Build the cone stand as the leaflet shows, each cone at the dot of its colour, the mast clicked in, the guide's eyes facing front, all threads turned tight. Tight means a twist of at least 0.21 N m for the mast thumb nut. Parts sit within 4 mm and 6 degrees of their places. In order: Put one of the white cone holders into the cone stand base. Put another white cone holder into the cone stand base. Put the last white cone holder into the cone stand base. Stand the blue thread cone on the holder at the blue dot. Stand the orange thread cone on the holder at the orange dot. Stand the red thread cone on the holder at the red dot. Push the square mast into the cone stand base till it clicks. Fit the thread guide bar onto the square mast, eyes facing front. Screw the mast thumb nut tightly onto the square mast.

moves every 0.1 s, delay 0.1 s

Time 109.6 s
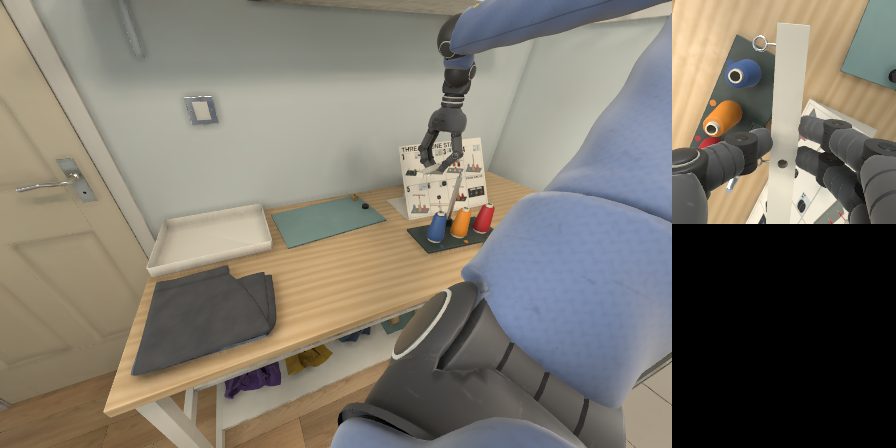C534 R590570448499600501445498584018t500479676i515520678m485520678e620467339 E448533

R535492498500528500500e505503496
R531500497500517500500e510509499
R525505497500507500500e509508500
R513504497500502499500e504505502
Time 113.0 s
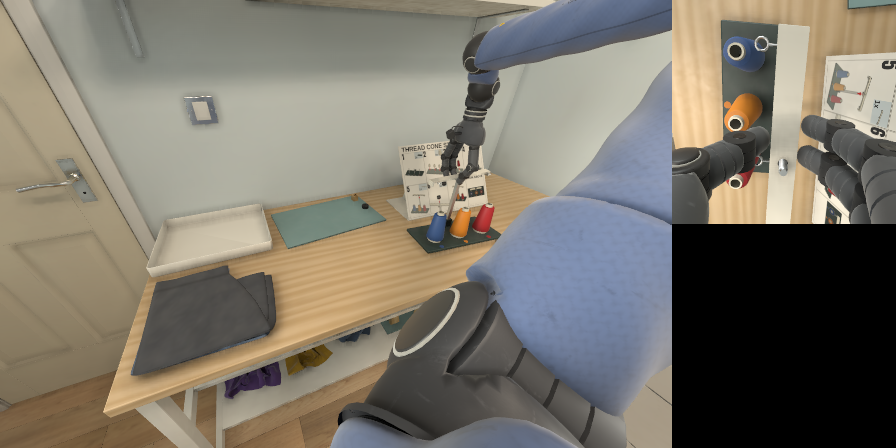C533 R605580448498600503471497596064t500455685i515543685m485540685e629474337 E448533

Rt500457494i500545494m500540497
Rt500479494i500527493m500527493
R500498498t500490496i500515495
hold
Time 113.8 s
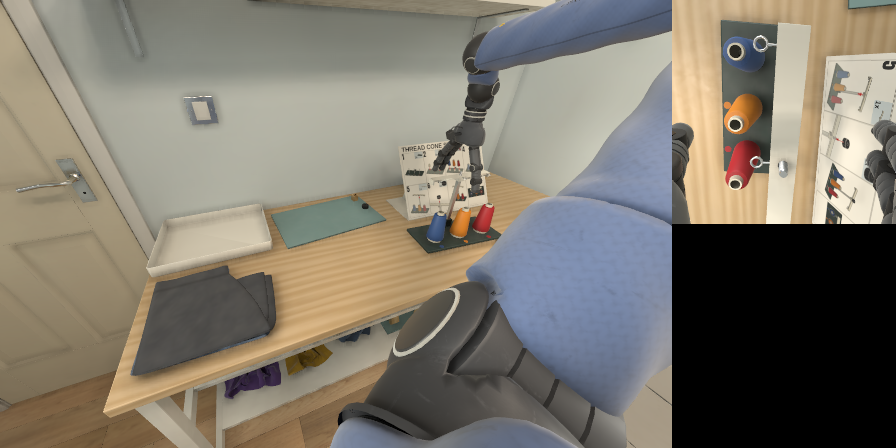C534 R605580447498600503471497596152t500407676i515590678m485590678e629474337 E448533

R491493502t500513500i500488500m500488500
R482489505500499500500t500512500i500489500
R473485509500495500500t500509499i500489499m500490499e483494516
R467483511500488499500t500507500i500489500m500490500
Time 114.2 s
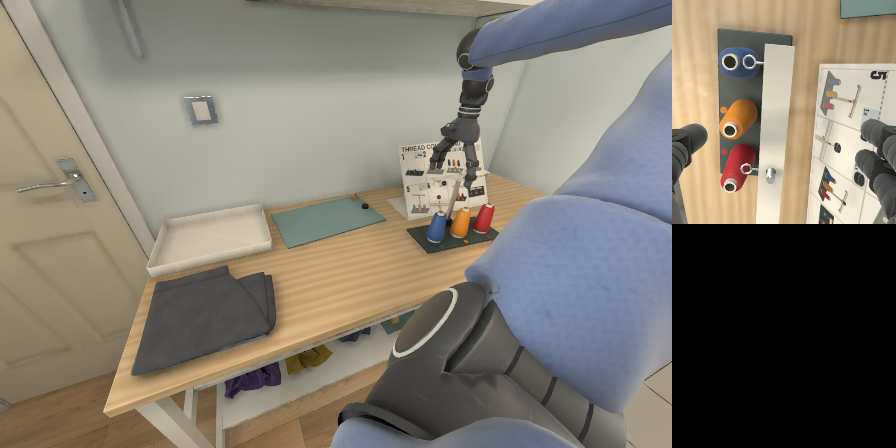C533 R597577450498600502468497595133t500421677i515576678m485577679e625472340 E448533

R463483513500480499500t500506500i500489500m500489500
R462486514501475500500t500506500i500488500m500489500
R465492513501473500500t500507500i500488500m500489500
R467497512500471500500t500508500i500488500m500489500
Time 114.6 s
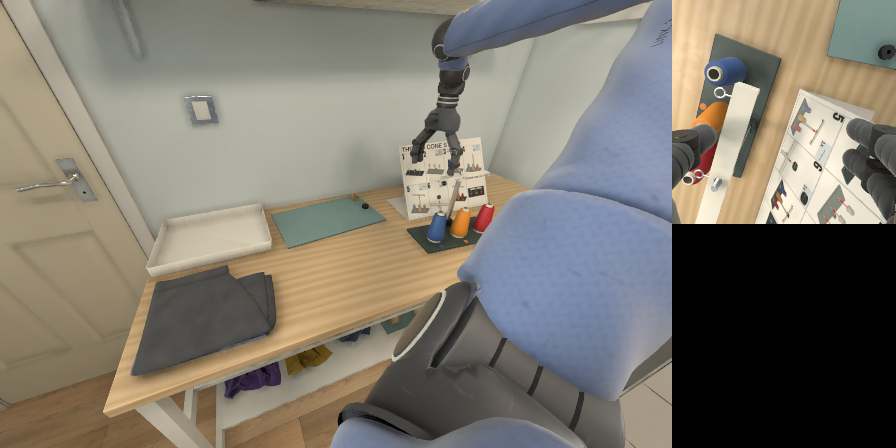C534 R582571456499600502437498578110t500430677i515561678m485563678e614466347 E448533

R470502510500471500500t500508500i500488500m500489500e475494518
R471507509501471500500t500508500i500488499m500489500
R472512508501472500500t500509500i500488494m500489498
R473516507501471500500t500509500i500488488m500488493
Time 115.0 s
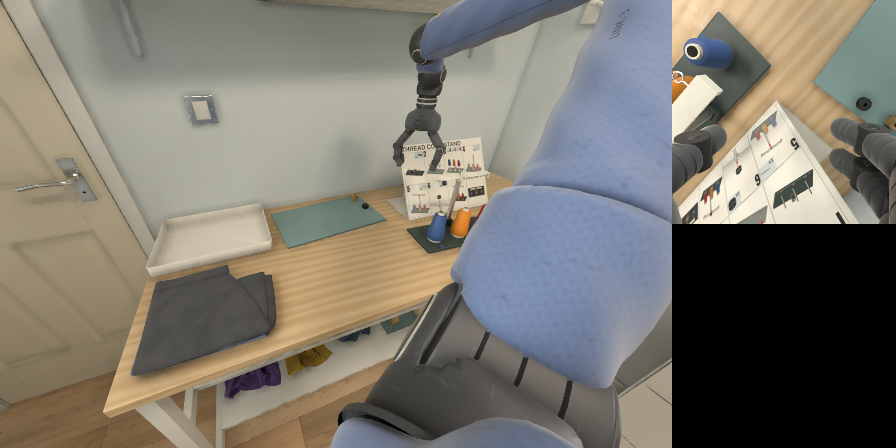C534 R569575461499600502410499544086t500439677i515546676m485550678e603463353 E448533

R475519507500471500500t500510500i500487484m500488488
R475520506500471500500t500509500i500490488m500487484
R474521506501472500500t500511493i500497493m500490488e482504518
R474523507501472500500t500512488i500498498m500497494
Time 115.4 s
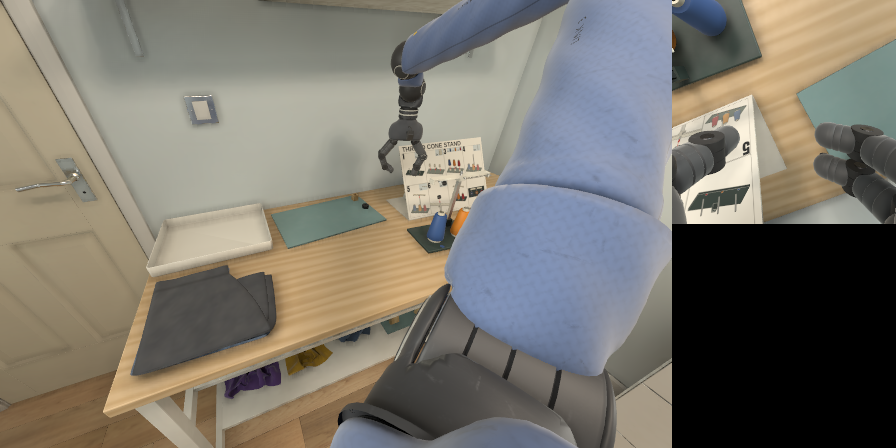C534 R558585464500600501400500501059t500452676i515533661m485533662e595464360 E448533

R474524507501471500500t500512484m500498498
R476525508501471500500t500511490
R477526510500471501500t500507501i500495499m500495499
R478529513500471501500t500498502i500499500m500499500
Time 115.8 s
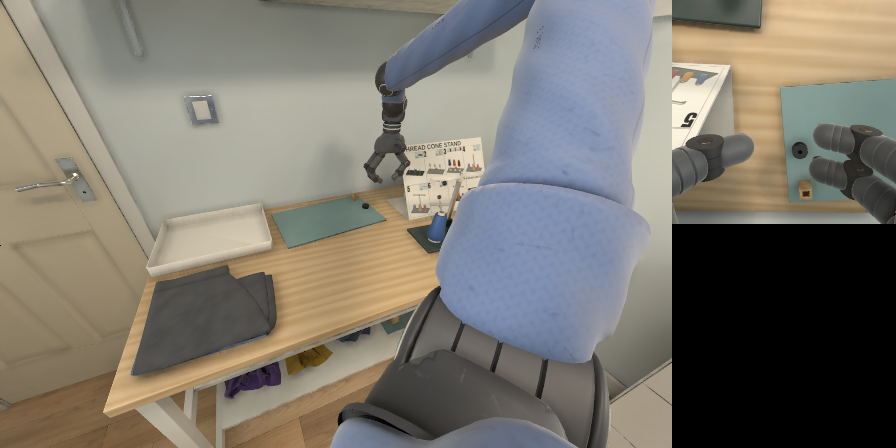C534 R547596469500600501409500458043t500466662i515531660m485531660e585466368 E448533

R481532515501472500500t500499497
R483533517501473500500t500501494m500502500e474516527
R486533520501476501500t500502497i500499499m500499499e474519527
R488533521501479501500t500505499i500495498m500495498e477523528
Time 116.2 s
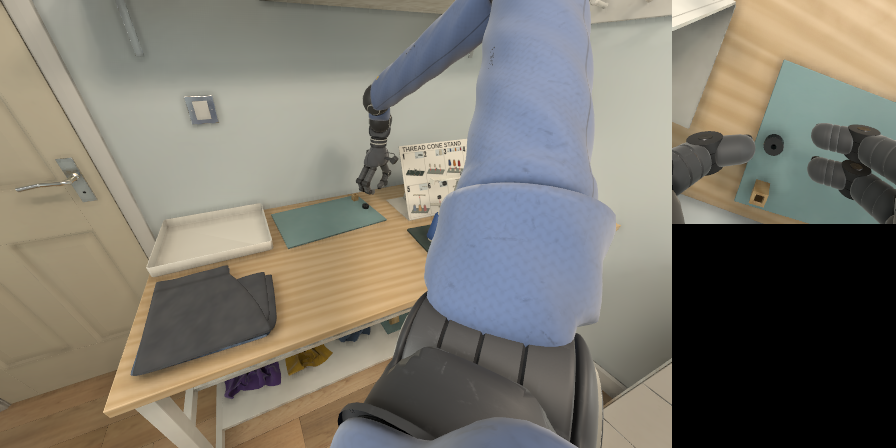C534 R538613478500600500436500423041t500466659i515530660m485530659e573471379 E448533

R491532520501484500500t500502499i500501500m500500501
R492527518501490500500t500500499m500502501
R494520513
R497511508502499501500
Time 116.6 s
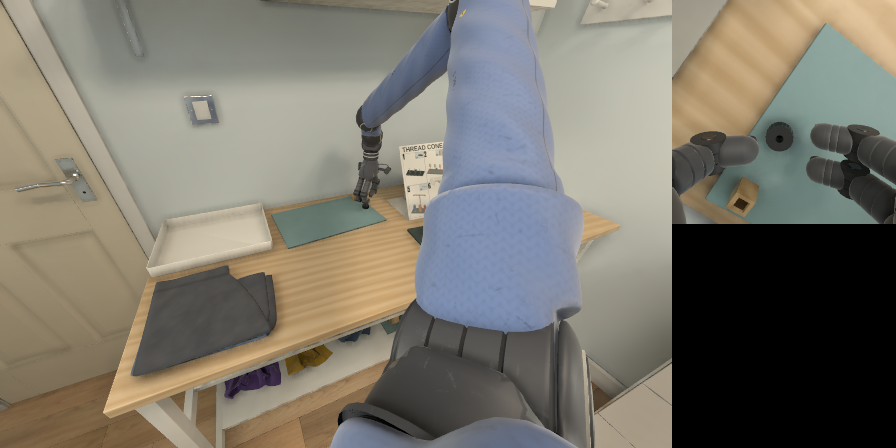C534 R535624484500600499447500416041t500467658i515531660m485531660e566480387 E448533

hold
hold
hold
hold
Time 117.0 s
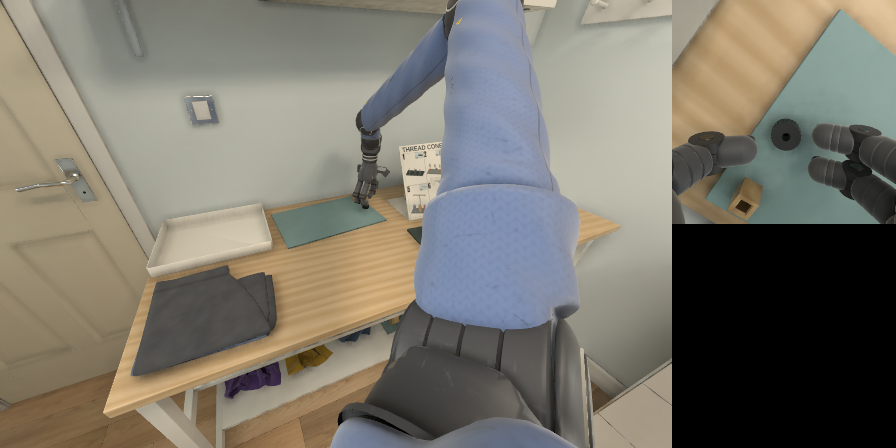C534 R535626486499600501447500415042t500467658i515531660m485531660e566481388 E448533

R499503499t500501500
R499507499t500504499i500498499m500497499
R500511498t500504500i500497500m500497500
R500513498500500500500t500503499m500498499
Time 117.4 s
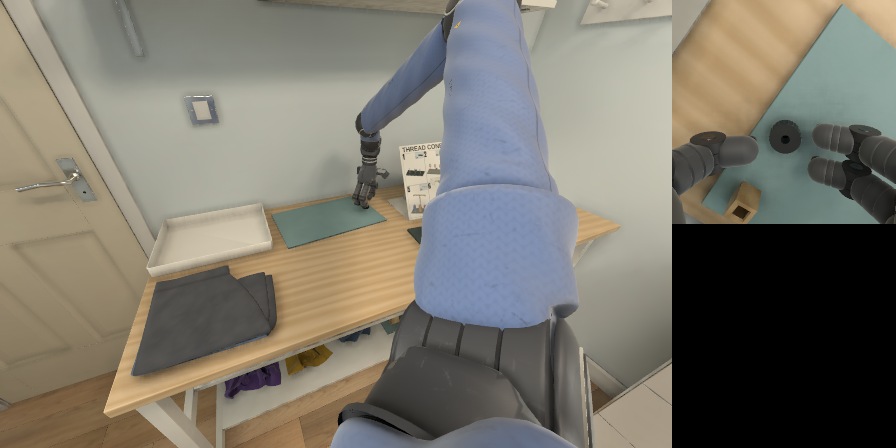C534 R535629485500600501447500415037t500470658i515530659m485529660e567483389 E448533

R499511498t500507498i500495499m500495499
R499507499t500499500i500499500m500499500
Rt500503499i500497499m500496499
Rt500496502i500501501m500501501
